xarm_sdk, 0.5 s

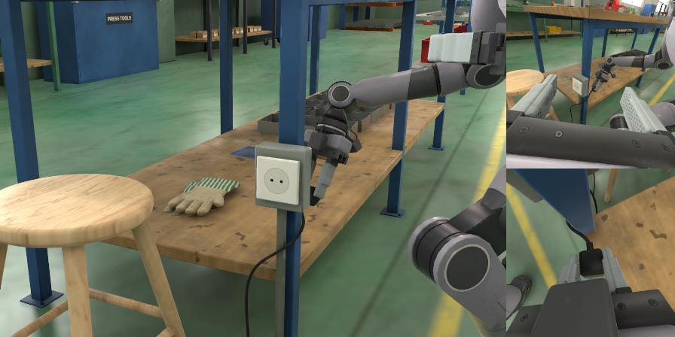R 284 -461 397, 43 24 -87, 50 -87 1, 35. L 334 56 733, 1 -100 -9, -99 0 -11, 94. Camera 782 579 794, -32 -90 -29, -94 33 1
right.set_servo_cartesian([284.0, -460.7, 396.9, 179.5, -29.4, 29.9])
right.set_gripper_position(316)
left.set_servo_cartesian([334.2, 55.8, 732.9, -129.2, -82.2, -140.7])
left.set_gripper_position(850)

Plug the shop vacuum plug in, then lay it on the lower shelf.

right.set_servo_cartesian([364.2, -531.5, 368.1, 180.0, -40.3, 21.7])
right.set_gripper_position(231)
left.set_servo_cartesian([334.4, 55.9, 733.1, -129.0, -82.2, -140.9])
